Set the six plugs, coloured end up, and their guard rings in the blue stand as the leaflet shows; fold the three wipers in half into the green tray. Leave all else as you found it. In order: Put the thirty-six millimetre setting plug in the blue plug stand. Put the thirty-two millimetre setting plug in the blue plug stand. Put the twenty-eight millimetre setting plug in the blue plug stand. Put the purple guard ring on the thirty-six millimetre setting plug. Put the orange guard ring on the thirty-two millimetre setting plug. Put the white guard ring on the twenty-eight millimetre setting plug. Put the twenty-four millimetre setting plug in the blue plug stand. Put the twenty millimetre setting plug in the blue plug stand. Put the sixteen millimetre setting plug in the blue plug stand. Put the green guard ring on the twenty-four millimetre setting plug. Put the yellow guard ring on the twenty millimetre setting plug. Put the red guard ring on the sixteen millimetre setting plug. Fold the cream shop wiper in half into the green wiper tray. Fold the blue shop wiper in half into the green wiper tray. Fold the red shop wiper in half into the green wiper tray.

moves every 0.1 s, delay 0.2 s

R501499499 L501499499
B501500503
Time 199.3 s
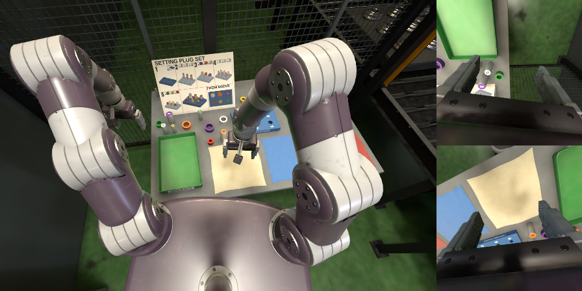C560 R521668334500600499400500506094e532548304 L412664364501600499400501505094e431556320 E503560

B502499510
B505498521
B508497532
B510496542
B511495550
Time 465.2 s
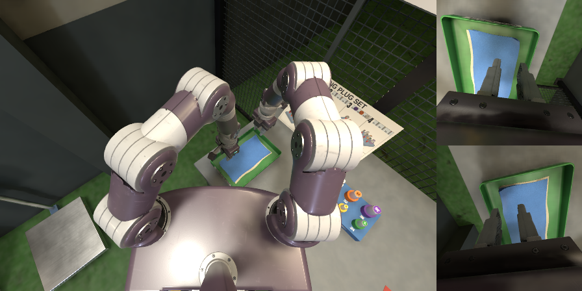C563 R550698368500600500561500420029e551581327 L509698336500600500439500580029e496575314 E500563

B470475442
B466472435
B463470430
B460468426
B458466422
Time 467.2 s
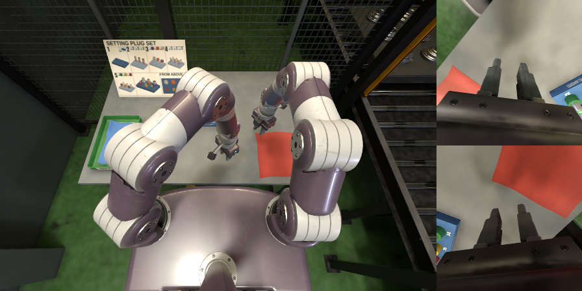C563 R549698369499600500561501420029e547581331 L508698338500600500439500580029e491576317 E500563

B501473501
B501463501
B501454500
B501447500
B501441500
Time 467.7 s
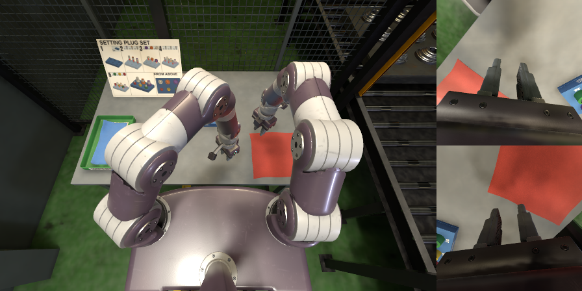C563 R550698369500600500561500420029e552581330 L509698337500600500439500580029e497576316 E500563

B501438500
B501437500
B502436500
B502437500
B501441500
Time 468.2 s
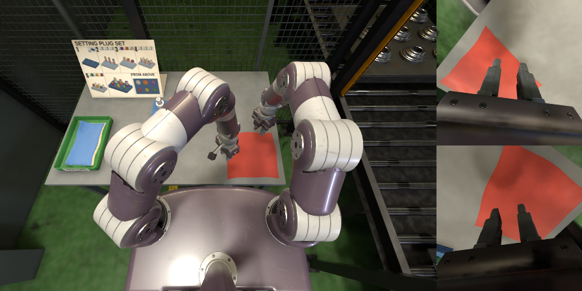C563 R549698369500600500561500420029e552581330 L508698337500600500439500580029e496575316 E500563

B501447500
B501453500
B501461499
B500471499
B500482500
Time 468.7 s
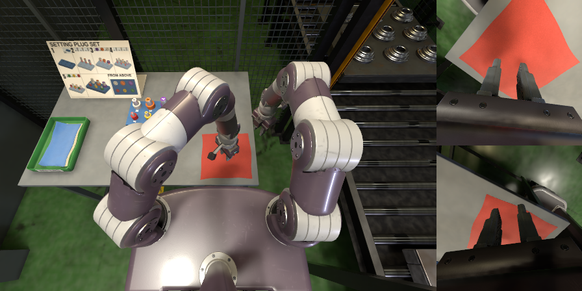C563 R549698369499600500561500420029e548581330 L507698337500600500439500580029e493575316 E500563

B500492500
hold
hold
hold
hold
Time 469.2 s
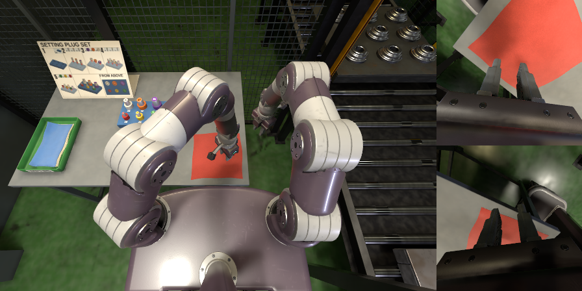C563 R549698369500600500561500421029e547581330 L508698337500600500439500579029e492575316 E500563

hold
hold
hold
hold
R495501495500503500521 L491501501500504500521
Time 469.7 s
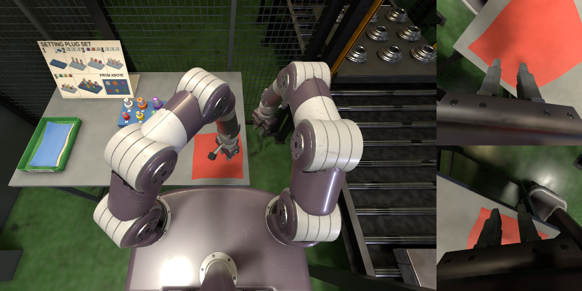C563 R549698369499600500561500420029e548581330 L508698337500600500439500580029e492575316 E500563

R492503491500508500500 L483503503500508500500
R487505486500512499500 L475505505500512500500
R482507482500515499500 L468507507500515500500
R479508480500517500500 L465508508501517500500
R479508479500518501500 L466508509501518500500
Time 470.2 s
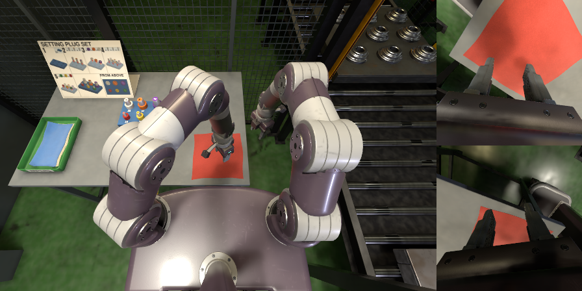C563 R545700364500600500549500413050e544581329 L500700339500600500451500587050e486577320 E500563

R478508479500518501500 L468508509500518501500
R478508478500518500500 L468509509500518501500
R477508479500517500500 L469509510501517501500
R477508479500516500500 L471508510501516501500
R480506483500514501500 L477506508500514500500
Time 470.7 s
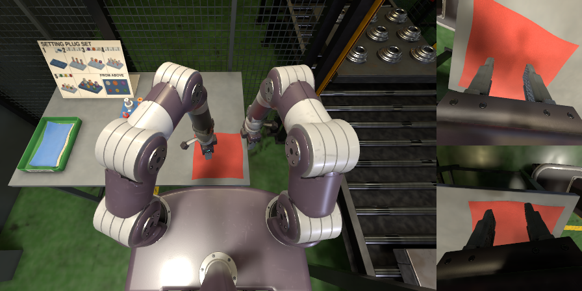C563 R534705354501600500518500402050e536582327 L483705345500600499482501598050e475580327 E500563

R485504487499510501500 L484504505500510500500
R492502492499506500500 L492501502501505501500
R498500497500502500500 L498500500501502501500
hold
hold
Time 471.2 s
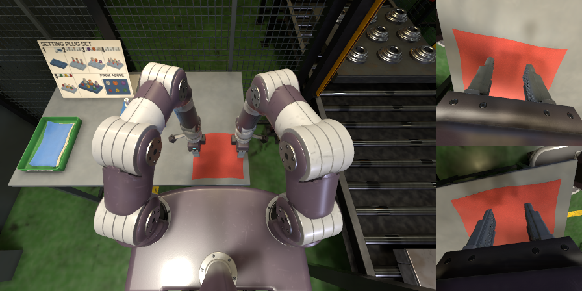C563 R526707347501600500499500400050e531583325 L475707348500600500501500600050e470582329 E500563

hold
hold
hold
hold
R501500500
hold
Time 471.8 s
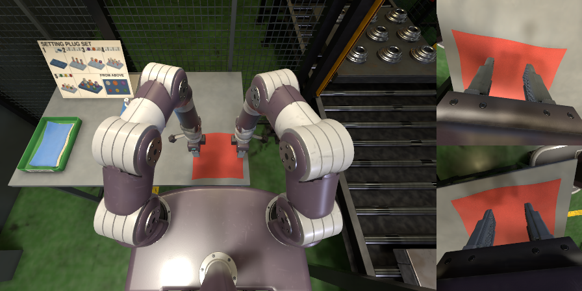C563 R526707348500600500499500400050e531583325 L475707348500600500501500600050e470582330 E500563

R500499499
hold
R500502499500499500500 L500502499
R500508501 L500508499500499500500
R500515502500498500500 L499515499500498500500
R499520503501497500500 L498520499500497500500
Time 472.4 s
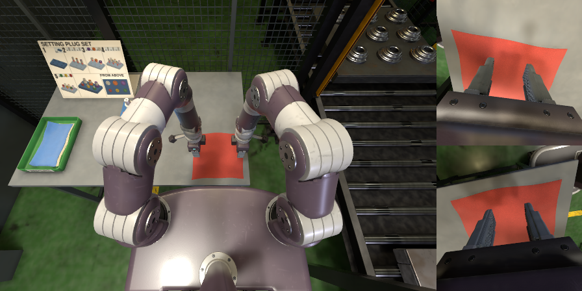C563 R526709348500600500500500400050e531585326 L475709348500600500501500600050e470584330 E500563

R499523503 L498524499500497500500
R499524502501499501500 L499524499
R500522500 L500521499
R500516500 L500515499
R500509499 L500509498
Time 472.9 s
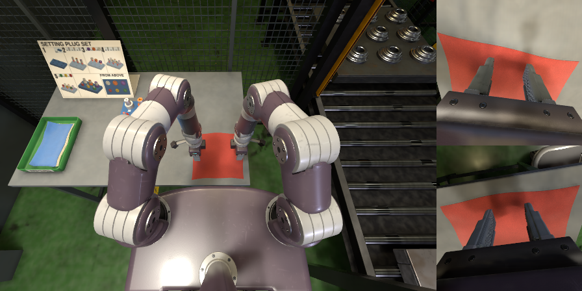C563 R526722349500600500503500400050e531597329 L474721348500600499497501600050e471596333 E500563

hold
hold
hold
R500500499
R500501500 L500500500
R500502500 L500501500
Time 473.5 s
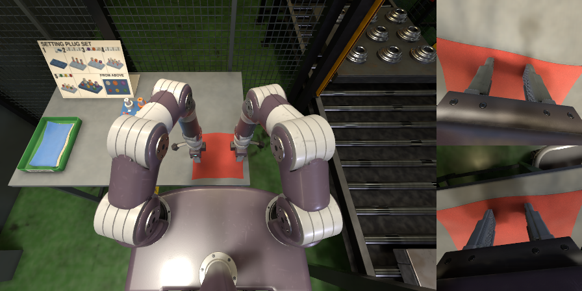C563 R526724349500600501503501400050e530599330 L474724348500600500497500600050e471598334 E500563

R500502499 L500502499
R500502499 L500502499
R500502499 L500501499
R500502499 L500501499
R500502499500500500497 L500502499
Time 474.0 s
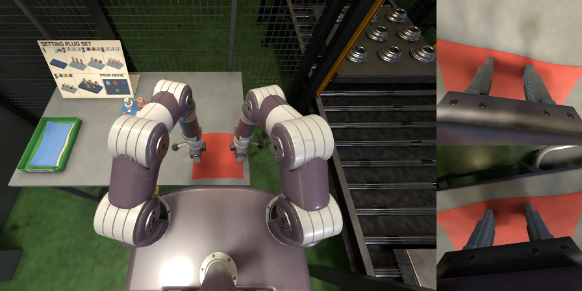C563 R526726350500600501503501400050e530600330 L474725348500600500497500600050e471599334 E500563

R500503499500500500496
L500502499
R500502500500500500503
hold
hold
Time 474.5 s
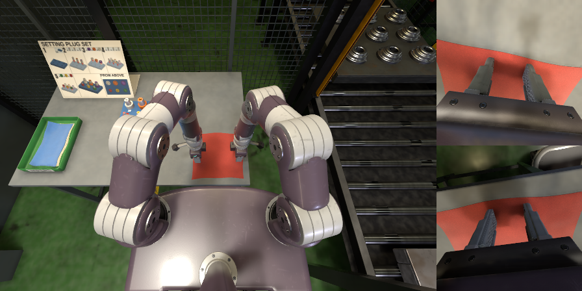C563 R526726350500600500503500400047e530601331 L474726348500600500497500600050e471600334 E500563

R500502499501500500500 L500501499
hold
hold
hold
hold
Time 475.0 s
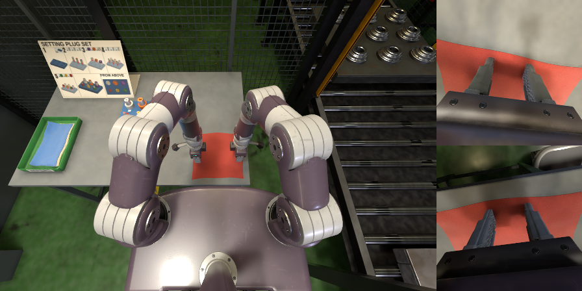C563 R526726350500600500503500400050e530601331 L474725348500600500497500600050e471600334 E500563

R500502499500500500497 L500501499501500500497
hold
R500502500501500501497 L500501500500500500497
hold
R500502500501500500497 L500501501501500500497
hold
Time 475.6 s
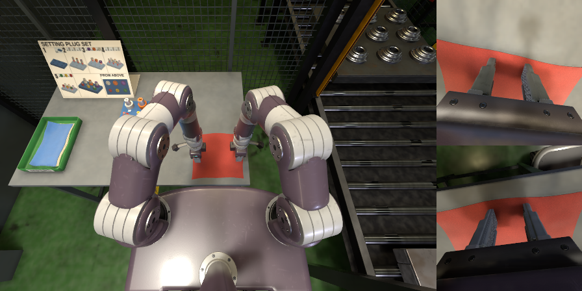C563 R526726350500600500503500400045e530601331 L474725348500600499497501600045e471600334 E500563

R500502500500500500497 L500502500501500499497
hold
R500502500501500500497 L500501500500500500497
hold
R500502500501500501497 L500501500501500500497
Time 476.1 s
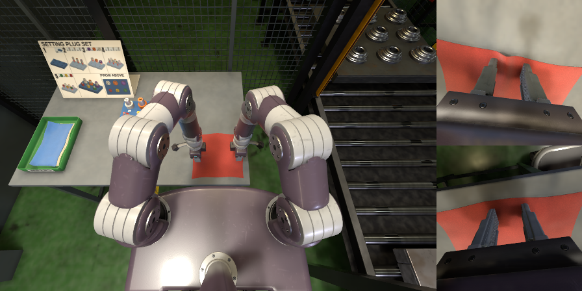C563 R526726350500600500503500400038e530601331 L474725348500600500497500600038e471600335 E500563

hold
R500502500500500500497 L500501500500500500497
hold
R500501501501500500497 L500502500501499500497
hold
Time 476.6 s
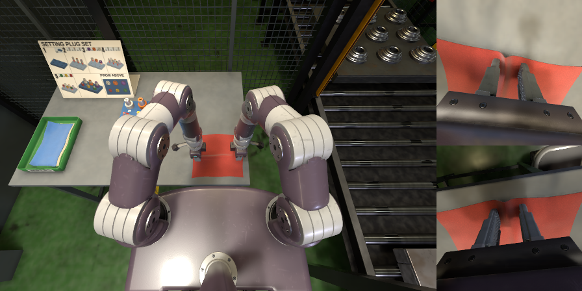C563 R526726350500600500503500400034e530601331 L474725348500600499497501600033e471600335 E500563

R500502500501500500497 L500501500500500500497
hold
R500502500500500501497 L500501500501500499497
hold
R500502500501500500497 L500502499500500500497
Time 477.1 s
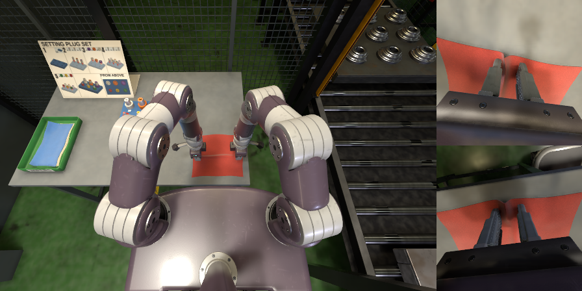C563 R526726350500600500503500400027e530601331 L474726349500600500497500600025e471600335 E500563

hold
R500502500500500500497 L500501500500500500497
hold
R500502500501500500497 L500501500501500500497
hold
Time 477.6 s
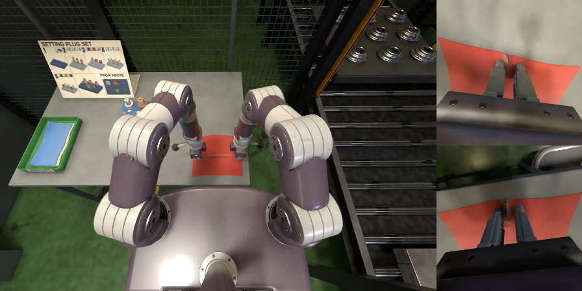C563 R526726350500600500503500400022e530601331 L474725348500600499497501600019e471600335 E500563

R500502499500500500497 L500502499500500500497
hold
R500502500501500501497 L500501499500500500497
hold
R500502500500500500497 L500501500501500500497
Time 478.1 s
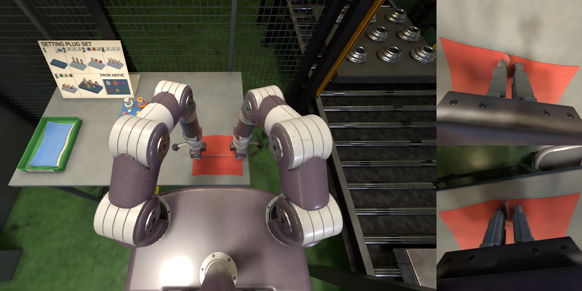C563 R526726350500600500503500400015e530601331 L474726348500600500497500600013e471600335 E500563

hold
R500502500500500500497 L500502500500500500497
hold
R500502500501500500497 L500501500
hold
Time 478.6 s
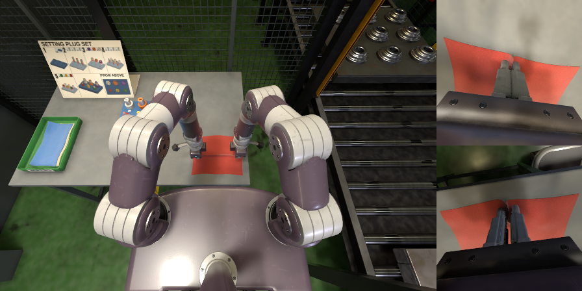C563 R526726350500600500503500400011e530601331 L474726348499600500497500600005e471600335 E500563

R500502499500500501497 L500501500501500499497
hold
hold
L500502501500500500500
hold
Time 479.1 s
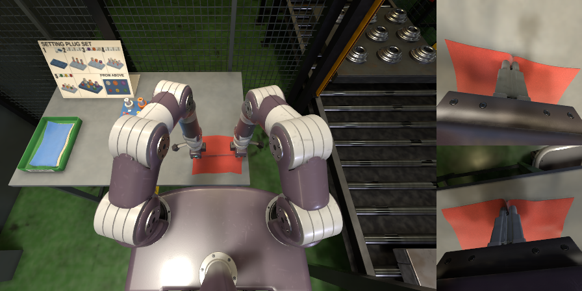C563 R526726350500600500504500400003e530601331 L474725348500600500497500600002e471599334 E500563

L500501501500500500508
hold
L500501500501500500500
hold
hold
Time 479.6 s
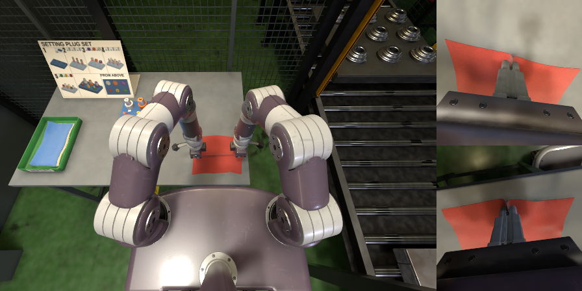C563 R526726350500600500504500400003e530601331 L474725348500600499497501600003e471600335 E500563

hold
hold
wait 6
R501499499500501500497 L500498500500500500504
R501495499 L500494500
R500489499 L499489500
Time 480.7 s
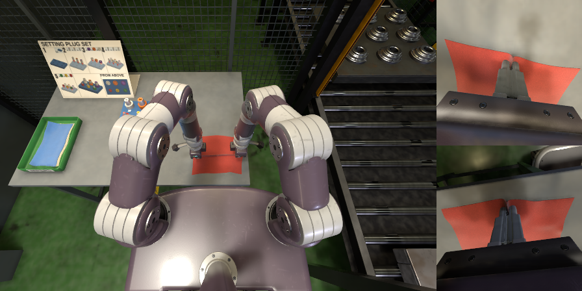C563 R526725350500600500503500400002e530600331 L474725348500600500497500600002e471599334 E500563

R500483499500500500504 L499484499
R500479498 L500479498
R500476498 L500475498
R500473499 L500472498
R501470499 L499470499
